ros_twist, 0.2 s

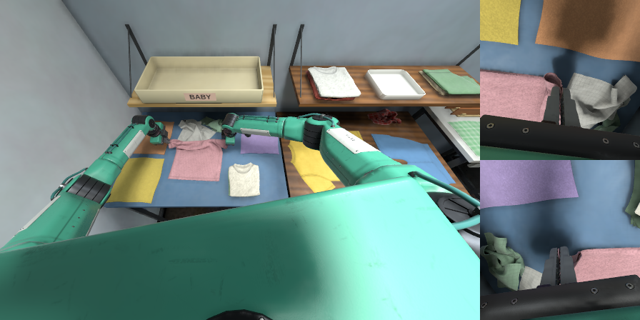R 678 -56 97, 24 4 -97, -95 19 -23, 3. L 746 297 99, 22 -13 -97, 96 -16 24, 4. Base. Camera 122 -11 846, 49 -9 -87, -18 -98 0

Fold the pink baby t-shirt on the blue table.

right_twist: {linear: {x: -0.047, y: 0.002, z: -0.061}, angular: {x: -0.04, y: 0.43, z: 0.00}}
right_gripper: {position: 0.001}
left_twist: {linear: {x: -0.047, y: 0.021, z: -0.054}, angular: {x: 0.18, y: 0.38, z: -0.04}}
left_gripper: {position: 0.002}
cmd_vel: {linear: {x: 0.000, y: 0.000}, angular: {z: 0.00}}
